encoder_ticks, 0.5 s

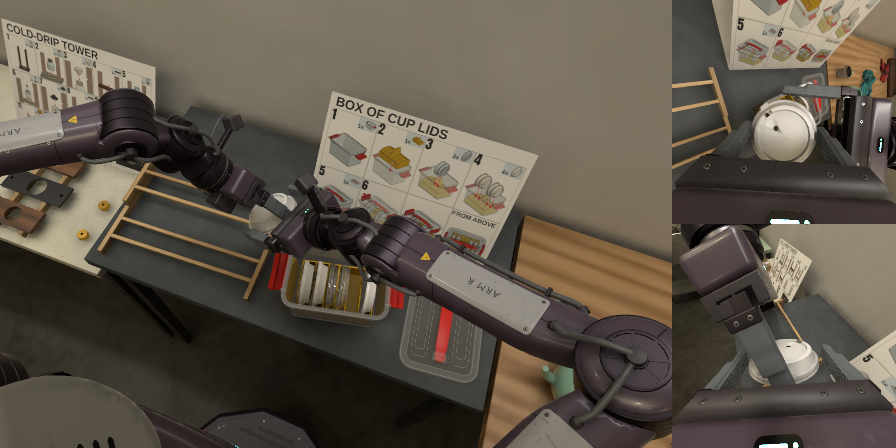R joints 110 31 -123 110 -8 3 -82, 495 96 242, 23 79 -57, 96 -27 0, 104. L joints 100 60 -99 113 -50 17 -40, 496 101 239, 16 -61 -78, -22 -79 57, 92. Torso joints 747. Base. Camera 150 -119 944, 46 13 -88, 37 -93 6
3295,2403,653,3301,1954,2082,1111,104,3180,2728,925,3330,1479,2243,1592,92,747,0,0,2048

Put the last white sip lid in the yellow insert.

3296,2403,653,3300,1952,2083,1113,95,3180,2728,925,3329,1479,2244,1592,91,747,0,0,2048
